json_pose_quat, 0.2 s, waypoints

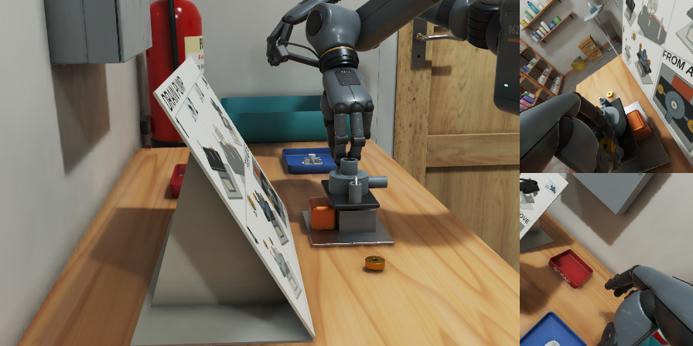R 532 -191 232, 0 0 -100, 100 0 0, 96, tips 17 -13 122, 29 106 123, 6 107 125, -18 107 121. L 558 148 109, 0 0 -100, 3 -100 0, 22, tips 17 -26 123, 25 -63 124, 6 -67 124, -14 -43 57. Camera 858 1059 341, -18 -95 -27, -98 19 -2
{"right": {"position": [0.532, -0.191, 0.232], "rotation": [0.001, -0.707, -0.708, 0.002], "gripper": 0.096, "thumb": [0.017, -0.013, 0.122], "index": [0.029, 0.106, 0.123], "middle": [0.006, 0.107, 0.125], "ring": [-0.018, 0.107, 0.121]}, "left": {"position": [0.558, 0.148, 0.109], "rotation": [0.001, 1.000, 0.017, 0.002], "gripper": 0.022, "thumb": [0.017, -0.026, 0.123], "index": [0.025, -0.063, 0.124], "middle": [0.006, -0.067, 0.124], "ring": [-0.014, -0.043, 0.057]}}

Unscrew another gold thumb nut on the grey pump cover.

{"right": {"position": [0.531, -0.191, 0.233], "rotation": [0.000, -0.707, -0.707, 0.002]}, "left": {"position": [0.557, 0.147, 0.109], "rotation": [0.001, 1.000, 0.015, 0.000], "gripper": 0.029, "thumb": [0.017, -0.022, 0.123], "index": [0.025, -0.069, 0.124], "middle": [0.006, -0.070, 0.124], "ring": [-0.014, -0.042, 0.059]}}
